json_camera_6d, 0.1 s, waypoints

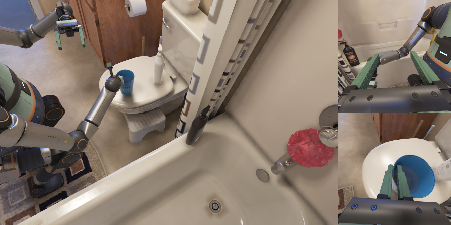R -284 -193 1142, -14 -32 94, 98 -15 9, 10. L -407 -281 867, 33 85 -42, -93 22 -29, 80. Camera 998, 12 -54 -84
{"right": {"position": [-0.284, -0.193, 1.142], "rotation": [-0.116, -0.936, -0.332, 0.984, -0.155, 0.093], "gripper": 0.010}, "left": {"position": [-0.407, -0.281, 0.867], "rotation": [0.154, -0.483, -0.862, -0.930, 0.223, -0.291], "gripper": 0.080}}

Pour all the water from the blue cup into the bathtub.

{"right": {"position": [-0.275, -0.207, 1.101], "rotation": [-0.117, -0.935, -0.336, 0.984, -0.155, 0.088], "gripper": 0.000}, "left": {"position": [-0.407, -0.281, 0.867], "rotation": [0.154, -0.483, -0.862, -0.930, 0.223, -0.291], "gripper": 0.080}}
